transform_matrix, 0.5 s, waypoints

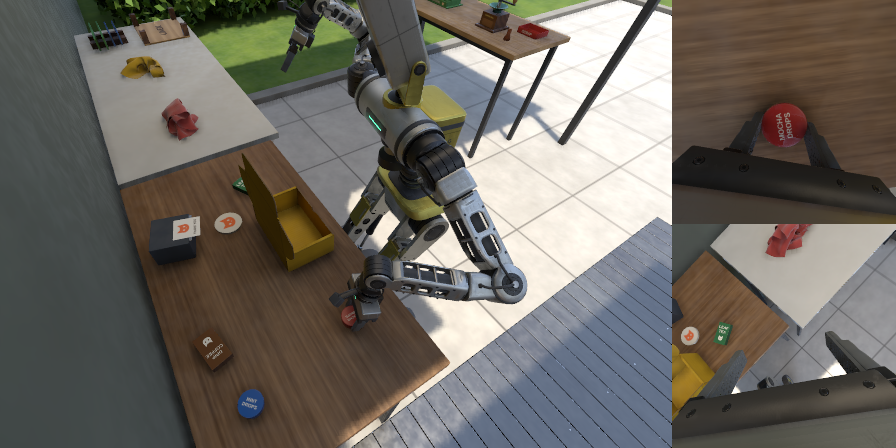R 228 -443 336, 45 -21 -87, -42 -91 0, 110. L 314 360 23, 20 -4 -98, -17 -99 0, 56. Base. Camera 511 691 853, -25 -59 -77, -93 37 2
right matrix: 0.785 -0.421 0.454 0.228 -0.364 -0.907 -0.212 -0.443 0.501 0.001 -0.865 0.336; gripper: 0.110
left matrix: 0.965 -0.167 0.204 0.314 -0.162 -0.986 -0.037 0.360 0.208 0.003 -0.978 0.023; gripper: 0.056
base: 0.000 0.000 0.000

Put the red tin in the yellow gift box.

left matrix: 0.916 -0.351 0.196 0.309 -0.342 -0.936 -0.076 0.310 0.210 0.002 -0.978 0.095; gripper: 0.050
